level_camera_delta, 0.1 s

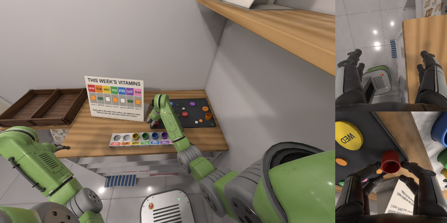R -98 647 469, -28 94 20, -58 0 -81, 41, tips 18 -29 147, 18 29 146, -18 27 146, -18 -27 146. L -559 579 171, -28 96 3, 10 0 100, 126, tips 18 74 147, 18 -74 147, -18 -74 147, -18 74 147. Base. Camera 692, 0 76 65, 100 0 0

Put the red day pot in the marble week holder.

R500500500500500500496t500504500i500496500m500496500r500504500 L500500500500500500500 B500500500
